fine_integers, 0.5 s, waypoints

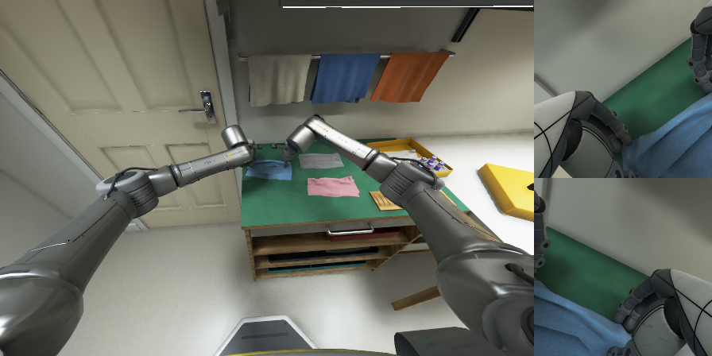R 775 -134 17, 5 10 -99, 99 -16 3, 29, tips 15 27 133, 25 71 135, 6 72 135, -11 72 131. L 789 22 18, 2 -11 -99, -99 13 -3, 31, tips 14 -24 134, 25 -71 136, 6 -72 136, -12 -72 132. Base. Head -4 45. Camera 137 -6 566, 70 -4 -72, -6 -100 0
77456,-13409,1672,-23494,-20098,-1621,2896,1468,2656,13346,2467,7109,13523,635,7235,13496,-1119,7199,13117,78939,2195,1760,20291,-23211,1453,3073,1427,-2444,13417,2456,-7103,13555,625,-7169,13558,-1158,-7182,13151,0,0,0,-641,7923

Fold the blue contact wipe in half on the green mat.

76842,-13340,1573,-23577,-20171,-1618,4975,1225,1230,13340,2469,7988,13524,637,7951,13496,-1122,7976,13121,78283,2330,1527,20321,-23258,1528,4765,1269,-1372,13381,2459,-7870,13559,628,-7937,13554,-1161,-7943,13155,-1,-1,-1,-637,7923
